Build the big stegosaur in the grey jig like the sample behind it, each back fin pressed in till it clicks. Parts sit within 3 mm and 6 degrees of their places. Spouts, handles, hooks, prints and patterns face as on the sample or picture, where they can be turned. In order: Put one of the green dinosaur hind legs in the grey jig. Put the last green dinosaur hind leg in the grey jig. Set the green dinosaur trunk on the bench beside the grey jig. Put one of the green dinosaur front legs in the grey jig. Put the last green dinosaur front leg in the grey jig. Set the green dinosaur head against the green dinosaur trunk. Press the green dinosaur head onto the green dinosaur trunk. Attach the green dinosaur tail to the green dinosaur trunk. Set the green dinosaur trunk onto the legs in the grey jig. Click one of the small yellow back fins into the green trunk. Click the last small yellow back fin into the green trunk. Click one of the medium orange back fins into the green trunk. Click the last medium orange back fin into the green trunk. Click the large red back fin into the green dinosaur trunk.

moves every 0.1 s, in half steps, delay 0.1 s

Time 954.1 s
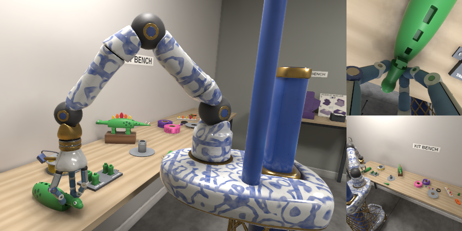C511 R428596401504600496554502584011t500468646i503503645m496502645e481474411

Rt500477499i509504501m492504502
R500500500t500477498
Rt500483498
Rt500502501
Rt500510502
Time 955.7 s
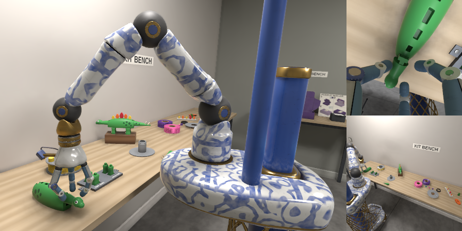C511 R428592401505600496554501584043t500469646i525514646m475515647e482473411

R499484491500470504500
R501496486500456504500
R502502483503446505500
R501502481503444505500
R501502486503454505500
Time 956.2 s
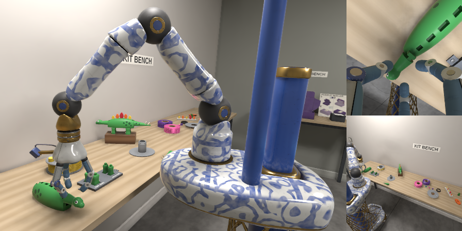C511 R429589399502600498525501597044t500470647i526515646m474515647e485470412

R499502491502468503500
R500500496501484502500
hold
hold
hold
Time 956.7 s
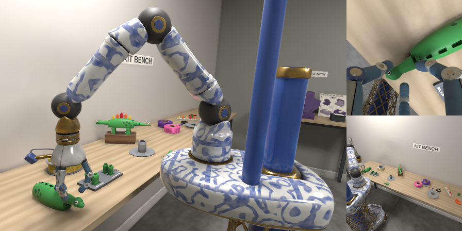C511 R428589396499600500500500600044t500470647i526515646m474515647e485470411

R501502502
R502506503
R502510503
R501510502499500498500
R499510503
R498510504
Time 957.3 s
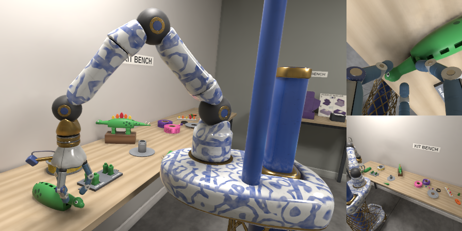C511 R429591397500600500500500600044t500470647i526515646m474515647e484471412

R497510502
R498514501
R500516500
R502516499i503501502
R502514499i503502503
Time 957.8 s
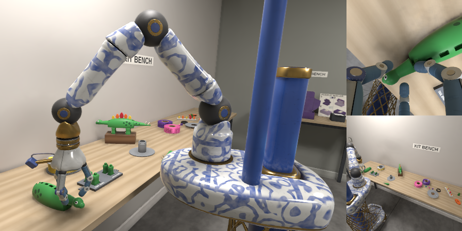C511 R428593397500600500500500600042t500470647i524514645m474515647e482472411

Ri504502503
hold
Ri505502503
Ri505502503
hold
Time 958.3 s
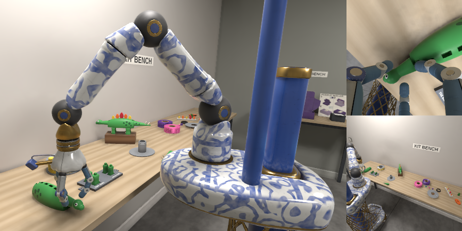C511 R428594397499600500500500600044t500470647i525515646m474515647e482473411

hold
hold
hold
hold
hold
hold
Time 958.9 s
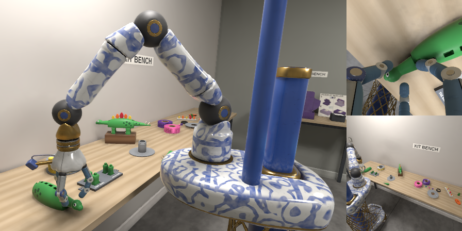C511 R428594397499600500500500600045t500470647i527516647m474515647e482473411

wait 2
Ri501500501
hold
Ri501500500
hold
Ri501500500
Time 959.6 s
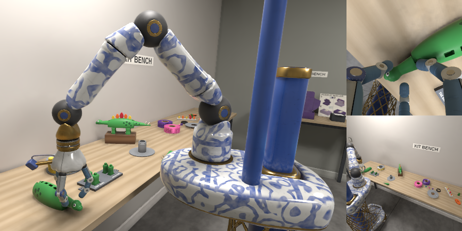C511 R428594397499600500500500600045t500470647i527515647m474515647e482473411

Ri500500501
R503500501i499500500
R503492501
R505488497
R509492495
R511498496
hold
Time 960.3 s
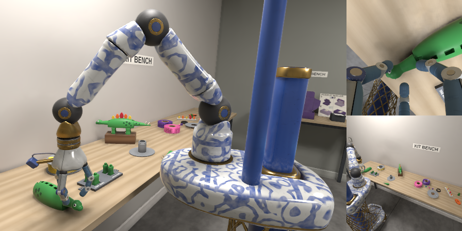C511 R430593397500600500500500600045t500470647i527515647m474515647e484471411

hold
hold
R500502500
R500506500
R500508500
R500510500
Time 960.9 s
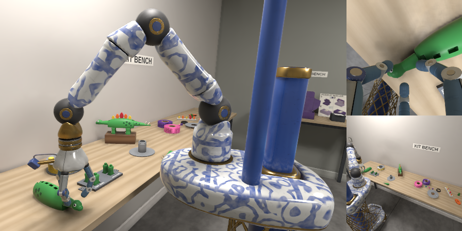C511 R430593396500600500500500600045t500470647i527515647m474515647e483472411

R498510501
R499512503
R499514503i501500501
R501516502i502501502
R500514500i503501502
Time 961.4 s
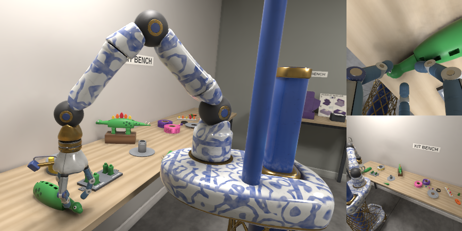C511 R430595397499600500500500600042t500470647i524514645m474515647e482473411

R502512499
Ri505502503
hold
Ri506503504
R502500499t500498500i509504504m498501500
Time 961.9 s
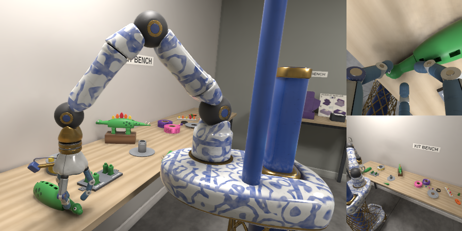C511 R429596397499600500500500600042t500470647i523514645m474515647e482473410

R502480499i510505504
R506460510499498498500
R513442527500492500500i501501500
R527442551500484500500i497499498
R542452577499478498500i496498498
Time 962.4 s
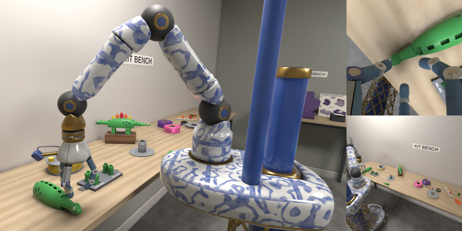C511 R432587401499600500496500600051t500468647i532518648m472516647e487468413

R554464598501472497500
R558472609501470497500
R562478612501468497500
R563484614502468499500
R563486614502468499500
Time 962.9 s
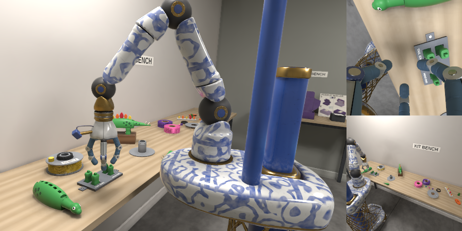C511 R447578427500600499470501595049t500468647i528516647m472516647e499456429

R561488615501466497500
R561492615501466497500
R564496615502468499500
R564500615502468499500
R562502616502466499500
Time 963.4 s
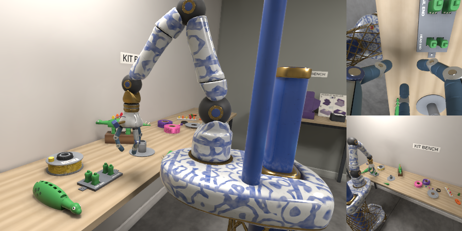C511 R465576461500600499441500580049t500468647i528516647m472516647e513451443

R561506615501466497500
R563508614501468497500
R564512615502468499500
R562516616502468499500
R561518615502468499500
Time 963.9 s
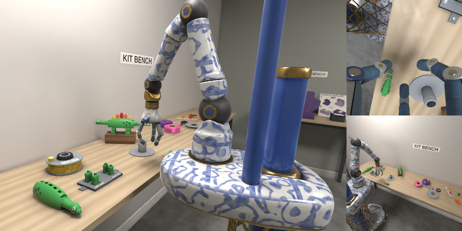C511 R482579491500600499419501559049t500468647i528516647m472516647e514452454

R560520613502468499500
R558526605502470499500
R551534593502474499500
R539544572502480499500
R524552546502486499500
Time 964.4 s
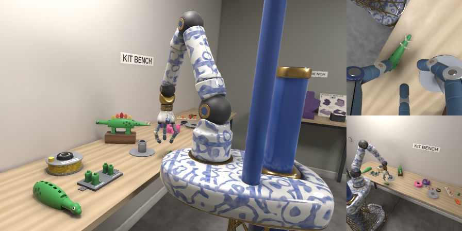C511 R496587516500600499407501537049t500468647i528516647m472516647e513458472

R513552523
R505544509
R501530502
R500514500
hold
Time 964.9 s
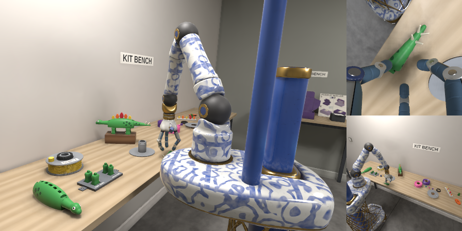C511 R498596519501600499406501534049t500468647i528516647m472516647e511464480

hold
Rt500487500i491495500m508495500
Rt500483500i489493500m512493500
Ri488493500m512493500
hold
hold
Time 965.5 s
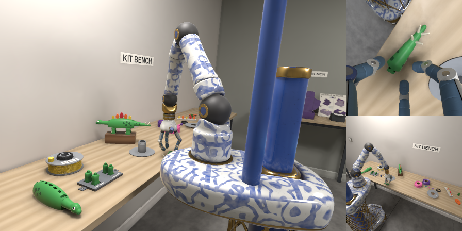C511 R498596519501600499406501534044t500454647i519511647m481511647e511464480

hold
hold
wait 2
R499510498501500502500
R496520498
R496526498
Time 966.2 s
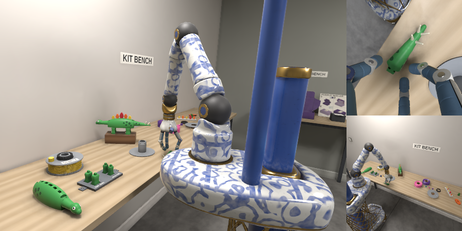C511 R497598519500600500406500534040t500452647i515509647m485509647e510465482

R497526499
R500524500
R500518500
hold
R500502500
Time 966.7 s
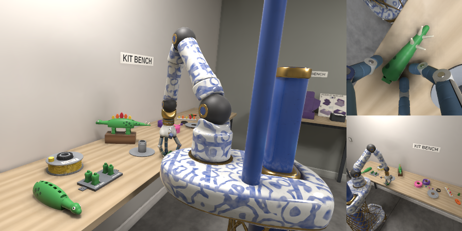C511 R497604519500600500406500534040t500452647i515509647m485509647e509468485

hold
hold
Rt500505500i495497500m505497500
hold
Rt500505500m505497500
Rt500505500i495497500m505497500
